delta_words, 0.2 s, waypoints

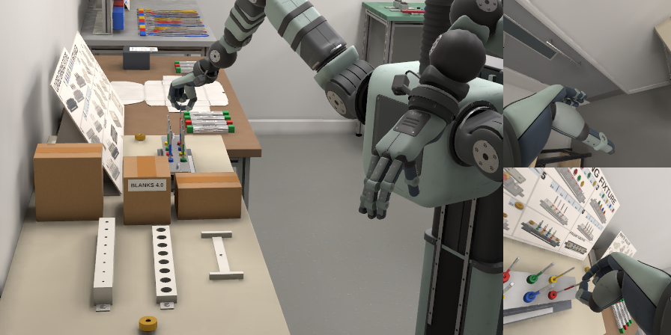R -162 578 2079, -11 99 7, -83 -13 54, 0, tips 14 31 90, 16 44 92, 5 36 59, -8 34 53. L 195 387 1010, 0 100 0, 72 0 69, 81, tips 13 10 103, 18 -89 104, 3 -89 105, -11 -90 102. Base. Camera 718, 1 33 94, 100 -4 0

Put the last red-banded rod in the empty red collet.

R down 5 away 1t500501499i500499499m500500500r500500501 L right 0 B500500500
